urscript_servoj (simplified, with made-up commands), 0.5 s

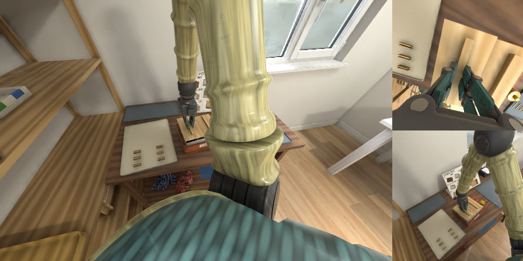R joints 158 12 -36 134 9 -22 -10, 438 -500 145, 0 0 -100, -59 -81 0, 16. Torso joints 583. Head -56 46. Camera 95 -67 653, 39 -58 -72, -83 -56 0
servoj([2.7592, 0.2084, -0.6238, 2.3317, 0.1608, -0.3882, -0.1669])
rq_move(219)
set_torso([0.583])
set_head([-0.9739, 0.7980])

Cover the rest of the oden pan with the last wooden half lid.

servoj([2.7465, 0.2361, -0.6238, 2.3381, 0.1583, -0.3456, -0.1756])
rq_move(237)
set_head([-0.9722, 0.7980])
